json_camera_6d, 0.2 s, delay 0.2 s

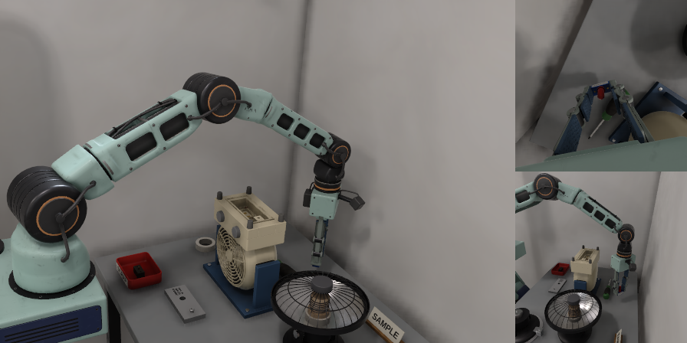R 152 204 1462, -7 91 41, -25 38 -89, 35. Base. Camera 841, 7 -91 -40
{"arm": {"position": [0.152, 0.204, 1.462], "rotation": [0.965, 0.165, -0.202, -0.251, 0.379, -0.891], "gripper": 0.035}, "base": [0.000, 0.000, 0.000]}

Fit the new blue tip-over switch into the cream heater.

{"arm": {"position": [0.152, 0.119, 1.423], "rotation": [0.986, 0.130, -0.107, -0.150, 0.394, -0.907], "gripper": 0.028}, "base": [0.000, 0.000, 0.000]}
